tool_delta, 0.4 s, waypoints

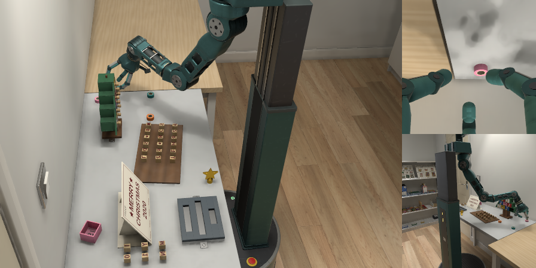R -333 1142 1700, -57 82 -7, -29 -28 -92, 50, tips 0 -33 153, 29 17 152, -28 16 152. Base. Camera 1228, 3 64 76, 100 -4 0

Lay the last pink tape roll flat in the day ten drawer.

R475539549495503492501t500500500i500500500m500500500 B500500500
